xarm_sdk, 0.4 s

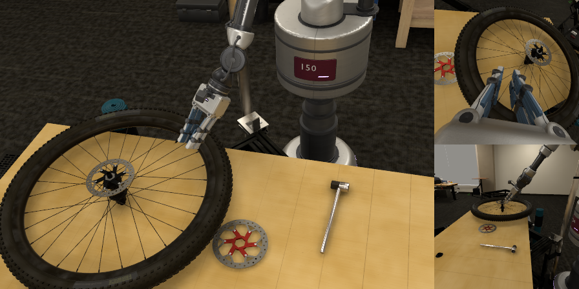R 644 -272 232, 55 -42 -72, -49 -86 13, 22. Camera 1417 185 1080, -64 -31 -70, -31 94 -14
arm.set_servo_cartesian([643.9, -272.2, 231.8, 169.5, -42.9, -22.1])
arm.set_gripper_position(153)

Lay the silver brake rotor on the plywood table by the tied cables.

arm.set_servo_cartesian([684.8, -371.7, 220.2, 175.5, -45.3, -31.9])
